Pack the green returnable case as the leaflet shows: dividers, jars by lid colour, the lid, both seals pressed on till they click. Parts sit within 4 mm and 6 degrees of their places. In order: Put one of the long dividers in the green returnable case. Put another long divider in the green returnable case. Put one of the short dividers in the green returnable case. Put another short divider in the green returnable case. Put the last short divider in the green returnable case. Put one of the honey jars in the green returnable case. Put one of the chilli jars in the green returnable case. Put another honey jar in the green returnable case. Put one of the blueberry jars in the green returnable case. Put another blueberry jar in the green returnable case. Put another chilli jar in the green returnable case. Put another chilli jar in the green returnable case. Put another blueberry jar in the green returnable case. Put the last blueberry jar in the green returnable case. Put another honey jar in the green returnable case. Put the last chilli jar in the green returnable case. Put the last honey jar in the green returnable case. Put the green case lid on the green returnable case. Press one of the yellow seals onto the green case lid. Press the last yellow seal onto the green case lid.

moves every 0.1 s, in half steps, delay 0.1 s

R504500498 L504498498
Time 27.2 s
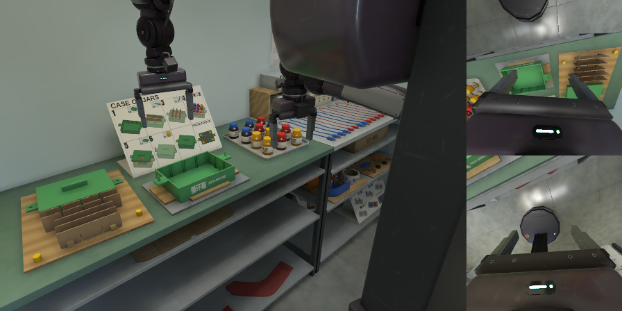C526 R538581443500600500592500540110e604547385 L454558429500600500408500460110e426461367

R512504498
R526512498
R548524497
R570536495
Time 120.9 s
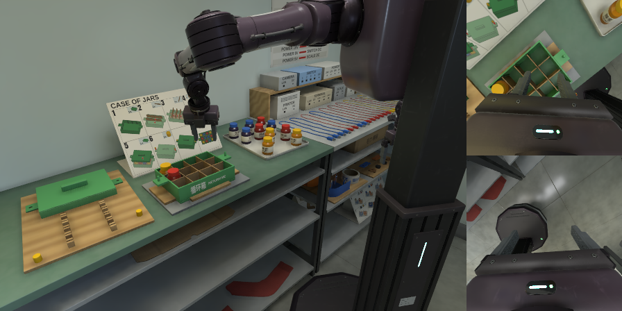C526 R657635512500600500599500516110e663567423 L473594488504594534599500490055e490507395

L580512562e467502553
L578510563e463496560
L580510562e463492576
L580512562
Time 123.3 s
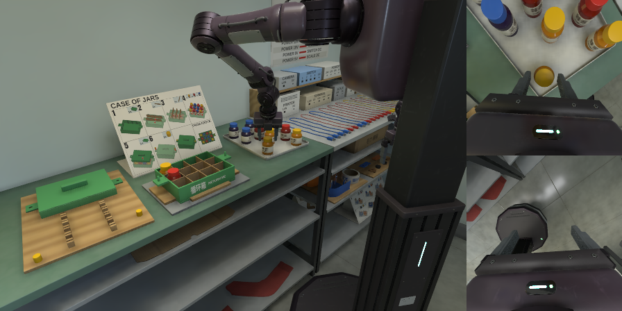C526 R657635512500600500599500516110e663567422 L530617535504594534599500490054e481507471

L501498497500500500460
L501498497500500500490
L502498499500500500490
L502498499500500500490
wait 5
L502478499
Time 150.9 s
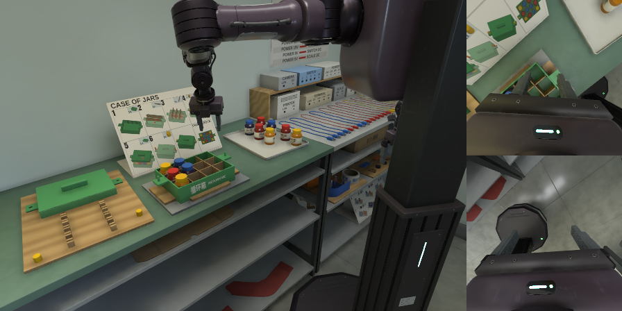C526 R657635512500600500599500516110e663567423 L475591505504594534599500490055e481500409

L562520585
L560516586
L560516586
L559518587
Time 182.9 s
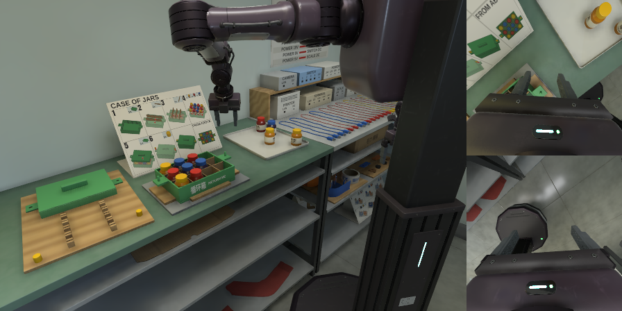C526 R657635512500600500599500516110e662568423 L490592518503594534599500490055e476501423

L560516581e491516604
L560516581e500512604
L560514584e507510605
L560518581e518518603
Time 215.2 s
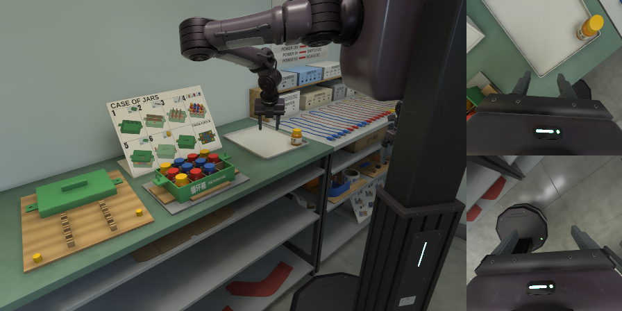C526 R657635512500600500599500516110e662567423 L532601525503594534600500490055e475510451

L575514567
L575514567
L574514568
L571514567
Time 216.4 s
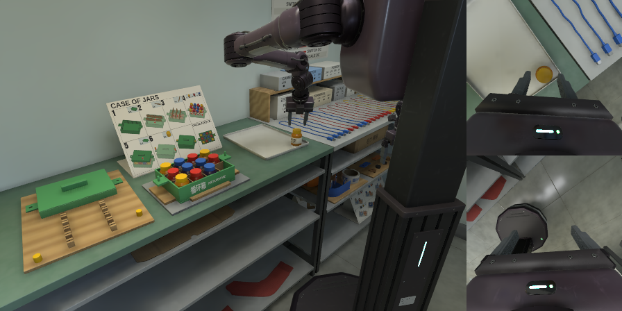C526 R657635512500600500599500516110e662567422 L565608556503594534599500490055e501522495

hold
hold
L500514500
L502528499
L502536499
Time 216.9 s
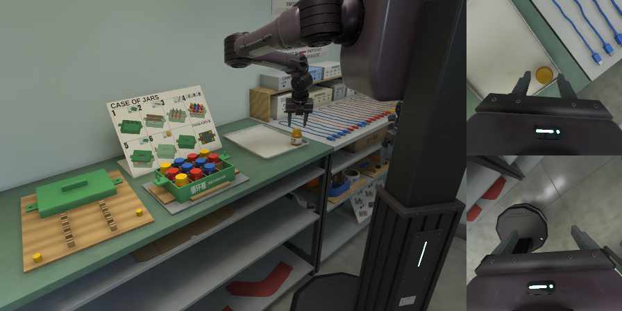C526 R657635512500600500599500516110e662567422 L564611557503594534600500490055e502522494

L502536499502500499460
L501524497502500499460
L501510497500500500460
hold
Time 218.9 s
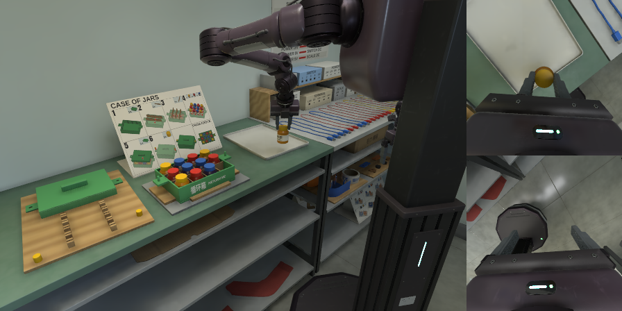C526 R657635512500600500599500516110e662567422 L545606537504594534599500490037e485517476

L430486426
L430486426
L428486427
L429484429
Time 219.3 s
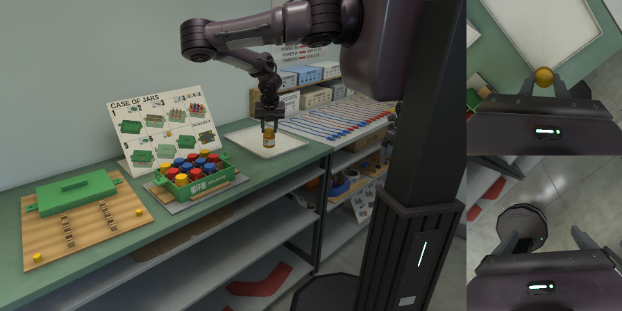C526 R657635512500600500599500516110e662568422 L528603521504594534599500490037e476510452

L429484429
L431486428
L431484428
L429484429e531458398
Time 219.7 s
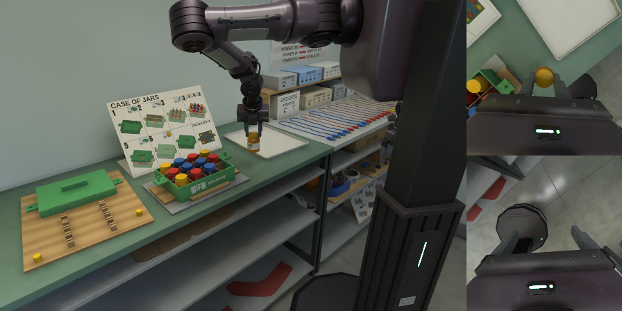C526 R657635512500600500599500516110e662568423 L512600505504594534599500490037e475501426

L428484427e539466405
L430486426e543466414
L431486428e544468429
L438486438
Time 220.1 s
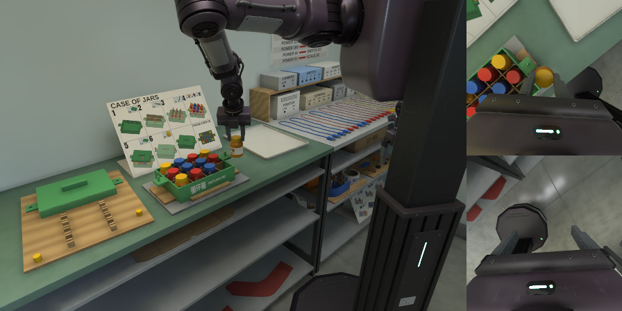C526 R657635512500600500599500516110e662568423 L495597489504594534599500490037e484492405

L447488446
L465490464
L480494479
L493496490
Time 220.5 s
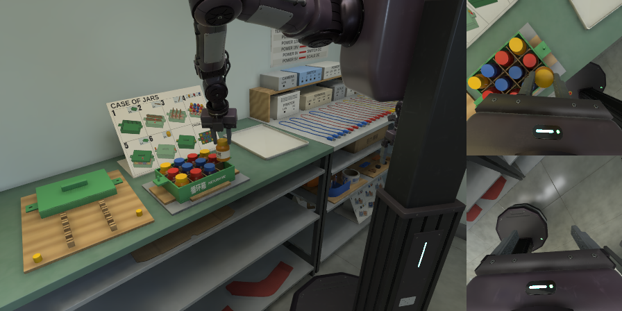C526 R657635512500600500599500516110e662568423 L485595479504594534599500490037e491487395

hold
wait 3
L504498500
hold
hold
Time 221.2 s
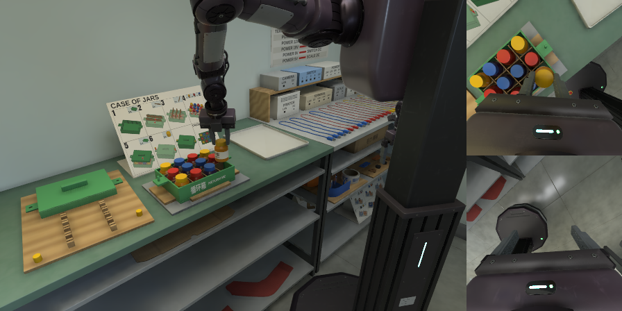C526 R657635512500600500599500516110e662568423 L484595479504594534599500490037e491486395

hold
L503510501
L504522503
L503528501
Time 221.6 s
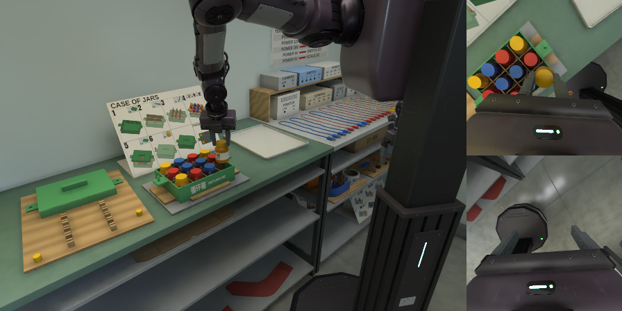C526 R657635512500600500599500516110e662568423 L485597479504594534599500490037e491487395

L499530498501500502500
L501534497e488518515
L503538496
L504540498
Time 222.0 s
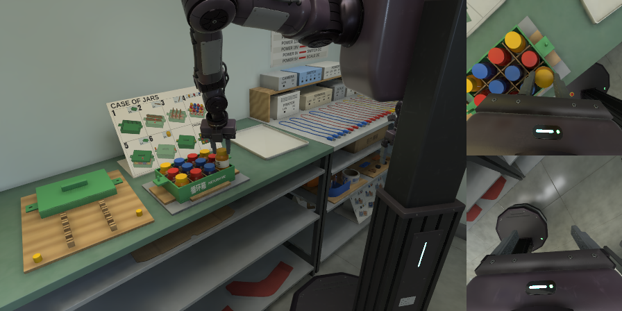C526 R657635512500600500599500516110e662568423 L484605480503594535599500490037e488489399

L502542499
L502534499
L504520498
L503508496
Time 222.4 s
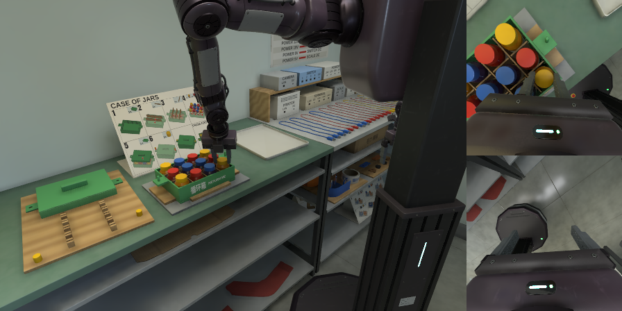C526 R657635512500600500599500516110e662568423 L484614480503594535599500490037e484492405

L503500496
hold
hold
L502500499498500501512
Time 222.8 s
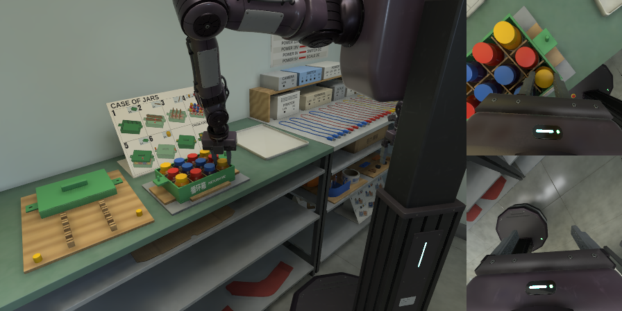C526 R657635512500600500599500516110e662568423 L485615480503594535599500490037e483493405

hold
hold
hold
hold
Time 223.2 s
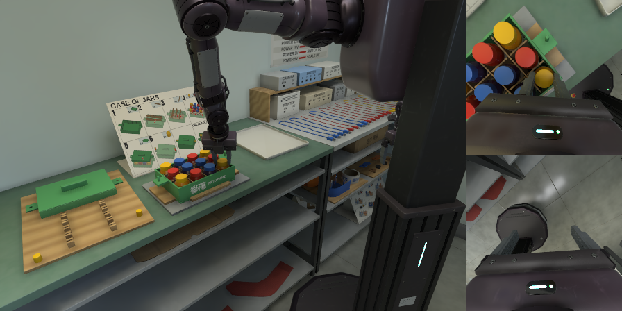C526 R657635512500600500599500516110e662568423 L485615480503594534599500490043e483493406

hold
L502494499
L504476498
L504456498
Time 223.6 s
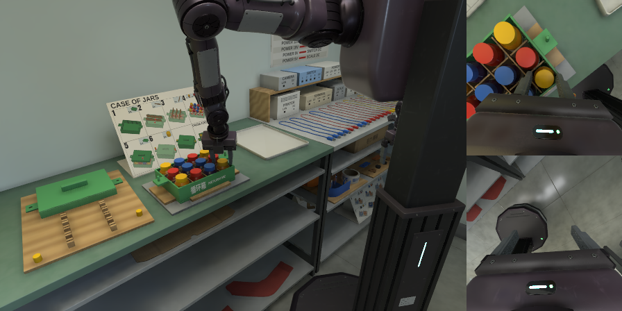C526 R657635512500600500599500516110e662568423 L484614480503594534599500490049e483493406

L502432499e528482458
L502420499e533478451
L504430498e528480463
L504452498e518488479
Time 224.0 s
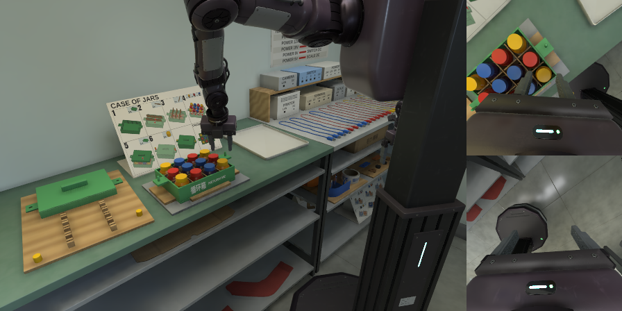C526 R657635512500600500599500516110e662567423 L485599480503594534600501490049e489489397

L502476499
hold
hold
hold
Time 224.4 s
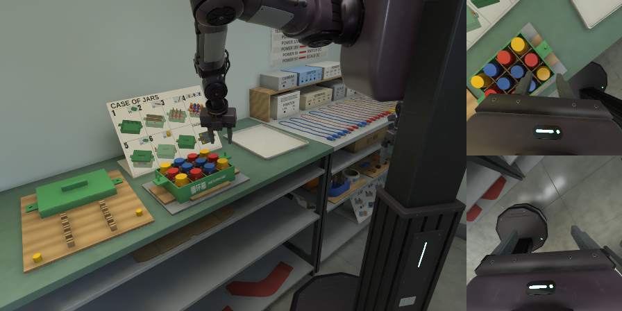C526 R657635512500600500599500516110e662568423 L485595480503594534599501490049e491487394

hold
B499504501
B497512504
B494521506
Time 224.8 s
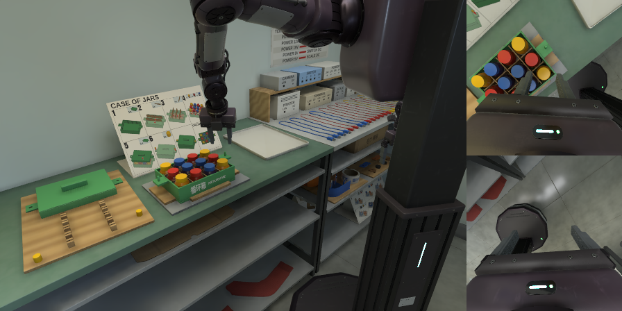C526 R656635512500600500599500516110e662568423 L484594479503594534600501490049e491487394

B491529508
B489535510
B488541513
B486547514
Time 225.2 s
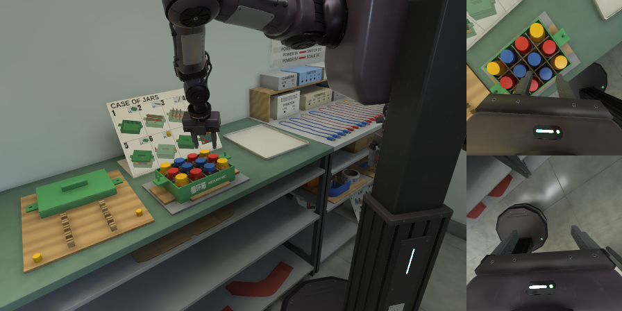C526 R640635507500600500598500519110e651567418 L469595469502594534600501493049e481487386

B485551515
B484554516
B483556517
B483557517
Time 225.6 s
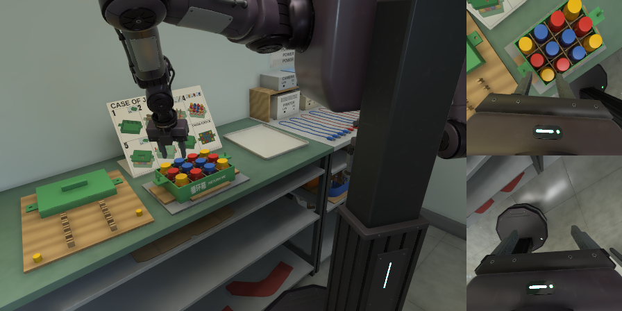C526 R615635498500600500597500523110e630568410 L446595452500594534600501498049e462487370

B483556517
B484555516
B485551515
B486547514
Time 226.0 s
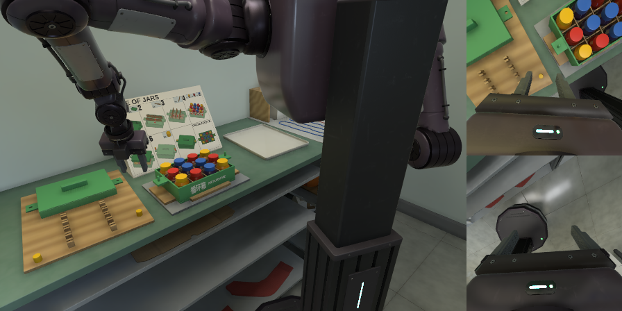C526 R588635486500600500596500528110e608568400 L421595431499594534600500503049e442487350

B487542513
B489536511
B492529508
B494521506
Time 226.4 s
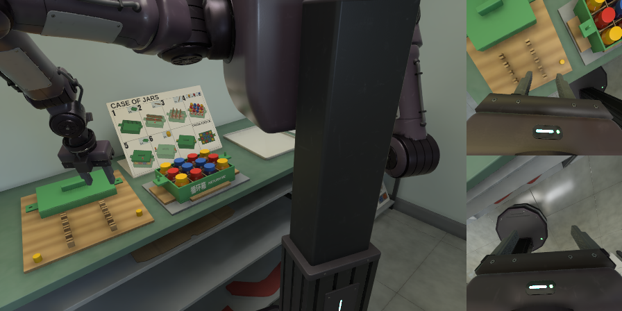C526 R569635477500600500595500532110e591568391 L405595416497594534600500507049e427487335

B496513504
hold
hold
hold
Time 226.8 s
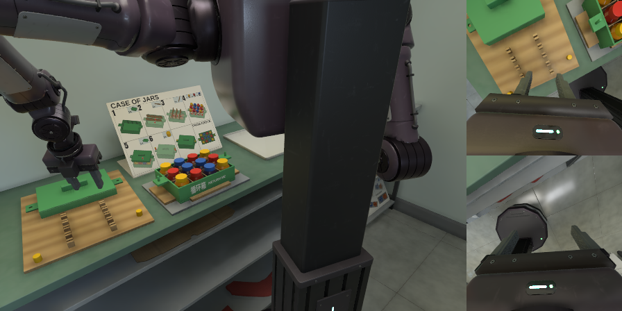C526 R564635474500600500594500533110e585568388 L401595412497594534600500508049e422487330

hold
hold
hold
hold
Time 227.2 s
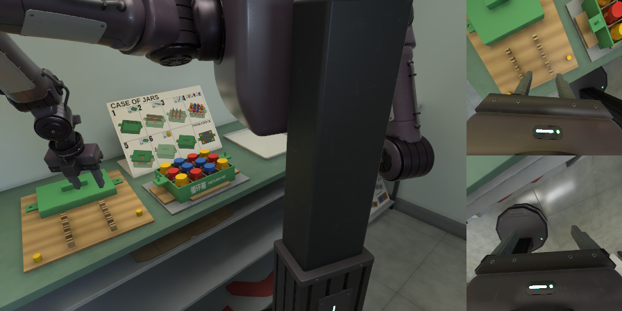C526 R564635475500600500594500533110e586568388 L401595413497594534600500508049e423487330

hold
hold
hold
L497502506498504501489
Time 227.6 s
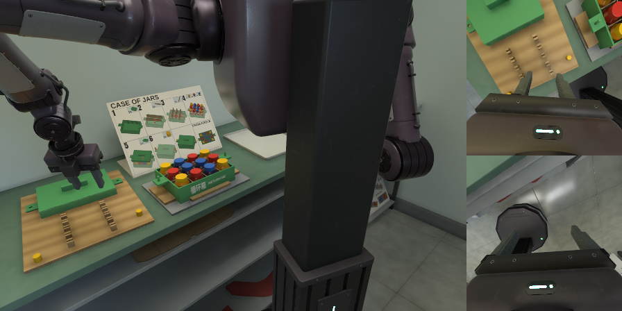C526 R565635475500600500594500533110e586568388 L401595413497594534600501508049e423487330

L488504515497510499500
L477510530495518498500
L468514542491526500500
L461516547489530501500
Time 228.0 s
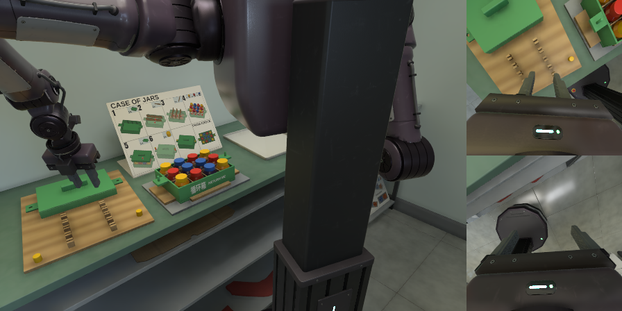C526 R565635475500600500594500533110e586568388 L397597417501595531600500497038e417489335

L459516551489532501500
L459518551488532504500
L457518552488532504500
L457516552490532503500
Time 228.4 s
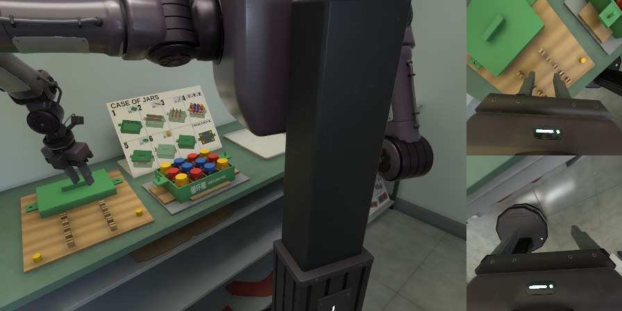C526 R564635475500600500594500533110e586568388 L387601429506597522596500473038e405496350

L457516552491534505500
L457518552490534507500
L457516552490532507500
L455516553490532507500
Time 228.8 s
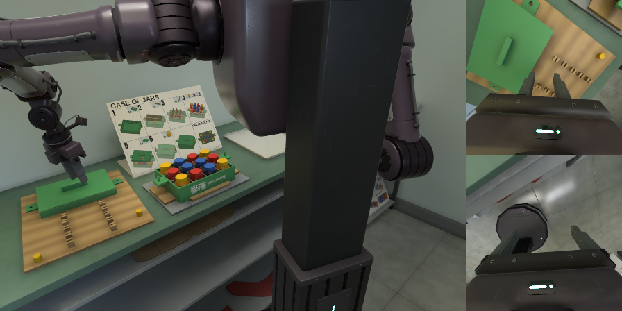C526 R564635475500600500594500533110e586567388 L377605441507599513586500449038e398504368

L454516551490532507500e494528593
L454516551491532509500e498522600
L454514551491532509500
L461514545493530508500
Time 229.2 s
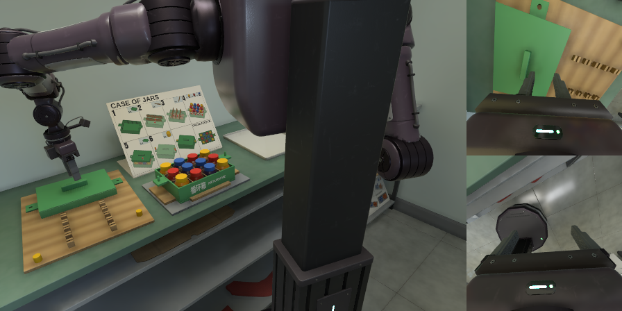C526 R564635475500600500594500533110e586567388 L366610453505600504570500429038e397511388

L467512540495526507500
L475508526497516506500e516502566
L485504515498510505500e512492541
L494498505
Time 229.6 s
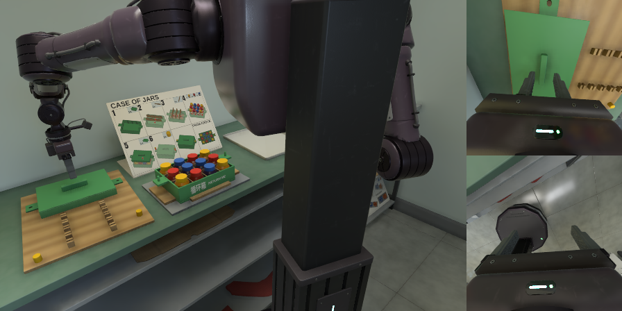C526 R564635475500600500594500533110e586567388 L359612461501600500557499418038e400513406

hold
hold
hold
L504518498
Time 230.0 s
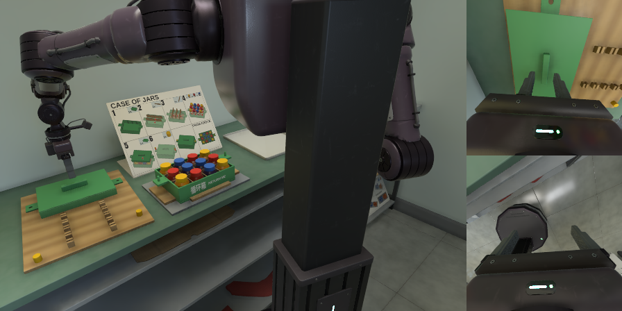C526 R564635475500600500594500533110e586567388 L358612461500600500556500417038e401513408

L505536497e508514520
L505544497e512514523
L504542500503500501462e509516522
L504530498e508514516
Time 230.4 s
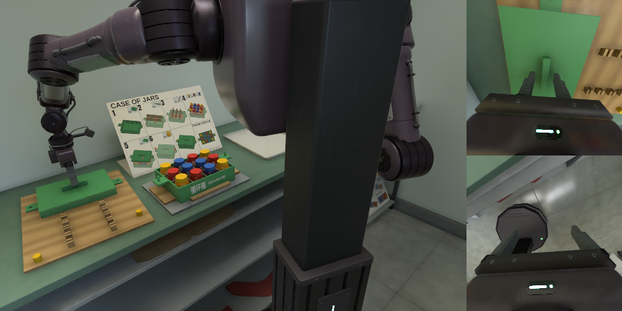C526 R565635475500600500594500533110e586567388 L359621462500600500556500417038e402515411

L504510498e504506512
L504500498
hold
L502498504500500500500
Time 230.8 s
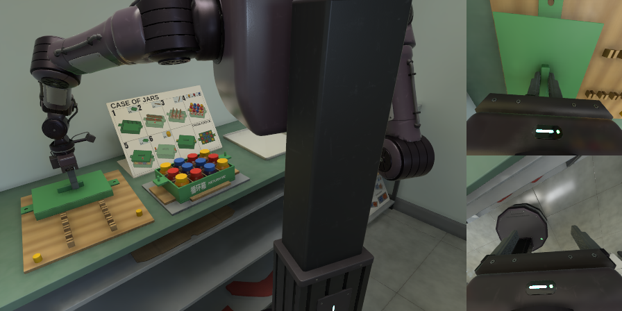C526 R565635475500600500594500533110e586567388 L359624461500600500557500418016e403516412

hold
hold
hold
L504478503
